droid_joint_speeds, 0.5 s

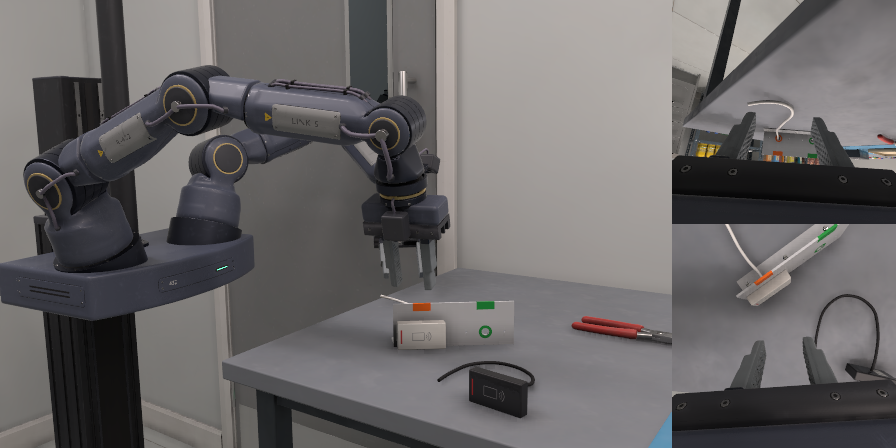R joints -8 70 -10 30 4 81 92, 684 -116 932, -1 25 -97, 100 3 0, 40. L joints 61 55 51 103 -23 27 -74, 511 224 856, 37 -63 -68, 86 51 0, 60. Torso joints 520. Camera 1070 -971 1158, -51 85 -15, 86 51 -3

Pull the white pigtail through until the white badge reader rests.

[0.07, 0.01, 0.10, -0.12, 0.08, 0.13, -0.15, 0.64, 0.15, -0.29, 0.25, 0.04, 0.17, 0.24, 0.05, 0.45, 0.000]
